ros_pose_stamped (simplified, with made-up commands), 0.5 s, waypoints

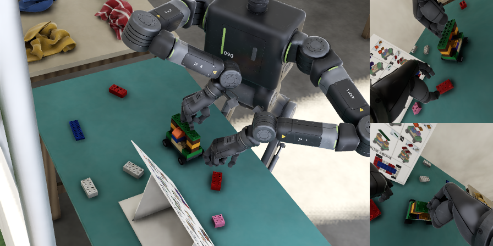R 322 -27 143, -1 -1 -100, 73 -68 1, 0, tips 21 44 80, 17 47 124, 6 43 74, -10 40 66, -22 39 60. L 372 113 102, 0 0 -100, -40 91 0, 45, tips 15 -17 124, 24 -77 126, 6 -76 126, -10 -40 66, -22 -40 59. Base. Camera 1445 510 1341, -65 -33 -69, -52 85 8
right_pose: {position: {x: 0.3215, y: -0.0270, z: 0.1426}, orientation: {x: 0.917, y: 0.398, z: -0.006, w: 0.005}}
right_gripper: {position: 0.0000}
right_thumb: {thumb_x: 0.0211, thumb_y: 0.0440, thumb_z: 0.0803}
right_index: {index_x: 0.0173, index_y: 0.0474, index_z: 0.1244}
right_middle: {middle_x: 0.0057, middle_y: 0.0433, middle_z: 0.0742}
right_ring: {ring_x: -0.0101, ring_y: 0.0401, ring_z: 0.0663}
right_little: {little_x: -0.0223, little_y: 0.0387, little_z: 0.0596}
left_pose: {position: {x: 0.3717, y: 0.1132, z: 0.1022}, orientation: {x: 0.207, y: -0.978, z: 0.001, w: 0.001}}
left_gripper: {position: 0.0448}
left_thumb: {thumb_x: 0.0150, thumb_y: -0.0167, thumb_z: 0.1245}
left_index: {index_x: 0.0239, index_y: -0.0766, index_z: 0.1256}
left_middle: {middle_x: 0.0060, middle_y: -0.0764, middle_z: 0.1256}
left_ring: {ring_x: -0.0096, ring_y: -0.0401, ring_z: 0.0657}
left_little: {little_x: -0.0215, little_y: -0.0396, little_z: 0.0593}
base: {forward: 0.0000, left: 0.0000, turn_left: 0.000}

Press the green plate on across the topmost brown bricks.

right_pose: {position: {x: 0.2897, y: -0.0996, z: 0.1407}, orientation: {x: 0.917, y: 0.398, z: -0.007, w: 0.005}}
right_thumb: {thumb_x: 0.0211, thumb_y: 0.0441, thumb_z: 0.0804}
right_index: {index_x: 0.0173, index_y: 0.0473, index_z: 0.1242}
right_middle: {middle_x: 0.0057, middle_y: 0.0432, middle_z: 0.0742}
right_ring: {ring_x: -0.0103, ring_y: 0.0399, ring_z: 0.0662}
right_little: {little_x: -0.0223, little_y: 0.0387, little_z: 0.0595}
left_pose: {position: {x: 0.3718, y: 0.1124, z: 0.1026}, orientation: {x: 0.207, y: -0.978, z: 0.000, w: 0.001}}
left_gripper: {position: 0.0447}
left_thumb: {thumb_x: 0.0151, thumb_y: -0.0166, thumb_z: 0.1245}
left_index: {index_x: 0.0238, index_y: -0.0767, index_z: 0.1256}
left_middle: {middle_x: 0.0060, middle_y: -0.0769, middle_z: 0.1255}
left_ring: {ring_x: -0.0096, ring_y: -0.0398, ring_z: 0.0651}
left_little: {little_x: -0.0213, little_y: -0.0395, little_z: 0.0586}
base: {forward: 0.0001, left: 0.0001, turn_left: 0.000}
